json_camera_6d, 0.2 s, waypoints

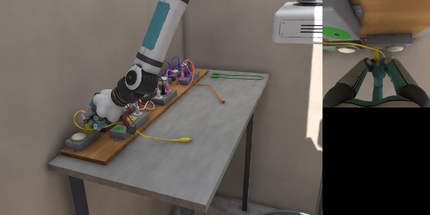R -225 43 964, -69 47 56, -73 -46 -51, 21, tips 0 21 113, -5 6 129, 3 11 145, 15 -16 87, -12 1 145. Base. Camera 473, -5 -92 -38
{"arm": {"position": [-0.225, 0.043, 0.964], "rotation": [-0.020, 0.756, -0.654, -0.727, -0.460, -0.510], "gripper": 0.021, "thumb": [0.000, 0.021, 0.113], "index": [-0.005, 0.006, 0.129], "middle": [0.003, 0.011, 0.145], "ring": [0.015, -0.016, 0.087], "little": [-0.012, 0.001, 0.145]}, "base": [0.000, 0.000, 0.000]}

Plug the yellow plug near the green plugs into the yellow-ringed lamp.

{"arm": {"position": [-0.226, 0.042, 0.965], "rotation": [-0.016, 0.754, -0.656, -0.733, -0.456, -0.506], "gripper": 0.019, "thumb": [0.000, 0.027, 0.104], "index": [-0.015, 0.005, 0.119], "middle": [-0.003, 0.002, 0.140], "ring": [0.012, -0.017, 0.093], "little": [0.000, 0.002, 0.139]}, "base": [0.000, 0.000, 0.000]}
